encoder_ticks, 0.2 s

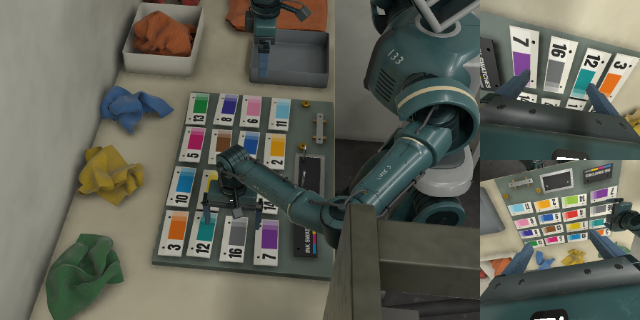R joints 122 9 -92 80 -59 98 -107, 416 22 409, 0 0 -100, 0 100 0, 110. L joints 75 52 -88 96 79 -82 -49, 474 264 95, 0 1 -100, 100 -7 0, 110. Torso joints 428. Base. Camera 439 1241 1334, 1 -69 -72, -100 -4 2
3437,2147,997,2961,1376,3159,830,110,2905,2634,1046,3144,2952,1115,1493,110,428,0,0,2048

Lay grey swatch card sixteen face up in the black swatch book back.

3437,2147,997,2961,1376,3159,830,110,2888,2633,1041,3139,2940,1132,1496,70,428,0,0,2048
